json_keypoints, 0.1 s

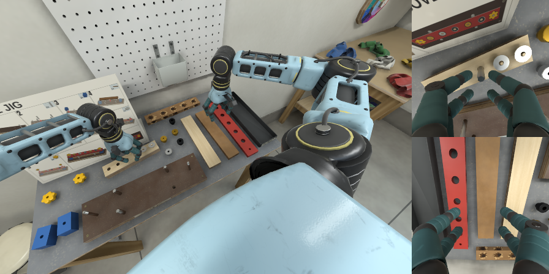R 412 -373 121, 0 0 -100, 16 99 0, 63, tips 19 -40 131, 19 40 131, -19 40 131, -19 -39 131. L 504 4 59, 0 0 -100, -50 -87 0, 24, tips 19 20 131, 19 -20 131, -19 -19 131, -19 20 131. Base. Camera 109 -48 577, 43 -37 -82, -64 -76 0
{"right": {"points": [411.5, -373.1, 241.2, 405.2, -413.9, 121.1, 418.7, -331.9, 121.3], "thumb": [18.6, -39.7, 130.9], "index": [18.6, 39.6, 131.3], "middle": [-18.6, 39.6, 131.3], "ring": [-18.6, -39.4, 131.3]}, "left": {"points": [503.9, 3.7, 178.9, 492.6, -15.4, 59.0, 514.7, 22.9, 58.9], "thumb": [18.6, 20.2, 131.1], "index": [18.6, -20.3, 130.6], "middle": [-18.6, -19.5, 131.2], "ring": [-18.6, 19.8, 131.1]}, "base": [0.0, 0.0, 0.000]}

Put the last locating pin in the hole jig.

{"right": {"points": [411.6, -372.9, 241.2, 405.3, -413.8, 121.1, 418.8, -331.7, 121.2], "thumb": [18.6, -39.9, 130.9], "index": [18.6, 40.0, 131.3], "middle": [-18.6, 40.0, 131.3], "ring": [-18.6, -39.8, 131.3]}, "left": {"points": [503.9, 4.0, 178.8, 494.9, -11.3, 58.9, 512.5, 19.4, 58.8], "thumb": [18.6, 15.2, 131.1], "index": [18.6, -16.3, 130.6], "middle": [-18.6, -14.5, 131.2], "ring": [-18.6, 14.8, 131.1]}, "base": [0.1, 0.0, 0.000]}
